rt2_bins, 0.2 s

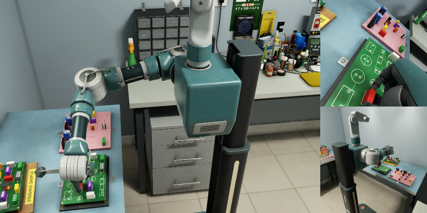R 465 67 35, 2 -2 -100, -1 -100 2, 11, tips 16 29 124, 15 64 126, 7 45 63, -11 43 56, -22 42 50. Base. Camera 295 856 885, -12 -82 -56, -99 14 0

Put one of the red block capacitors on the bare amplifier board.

0 128 128 128 128 128 128 225 128 116 131 126 140 132 128 128 128 128 128 128 128 128 128 128 128 128
